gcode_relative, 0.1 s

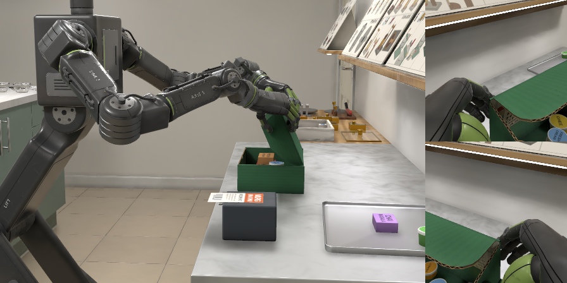R 572 -93 181, 18 55 -81, 95 11 29, 38, tips 15 21 124, 21 74 125, 4 74 125, -12 74 122, -27 76 110. L 577 147 179, 11 -55 -83, -92 26 -30, 42, tips 15 -18 125, 21 -76 126, 4 -74 125, -12 -75 121, -28 -76 109. Base. Camera 571 -1745 415, -10 98 -17, 99 10 0

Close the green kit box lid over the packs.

T1 G91 G1 X-7.8 Y0.0 Z-9.2 A-2.1 B-3.2 C0.2 S42.2
T1 M100 (index) 0.1 1.4 0.1
T2 G91 G1 X-6.8 Y0.7 Z-9.1 A2.0 B-3.2 C0.1 S46.1
